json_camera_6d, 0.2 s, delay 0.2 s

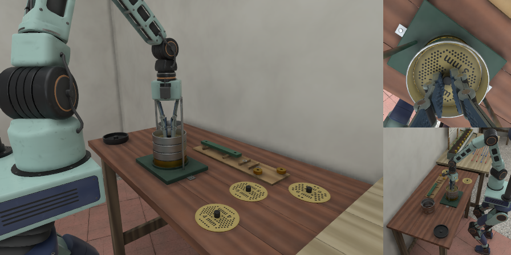R -79 17 841, 2 96 27, 100 -1 -5, 13. Base. Camera 373, -2 -96 -27
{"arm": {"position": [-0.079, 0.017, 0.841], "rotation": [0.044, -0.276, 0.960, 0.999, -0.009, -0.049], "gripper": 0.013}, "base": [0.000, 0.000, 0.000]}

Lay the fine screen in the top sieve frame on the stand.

{"arm": {"position": [-0.079, 0.017, 0.841], "rotation": [0.044, -0.276, 0.960, 0.999, -0.009, -0.049], "gripper": 0.044}, "base": [0.000, 0.000, 0.000]}
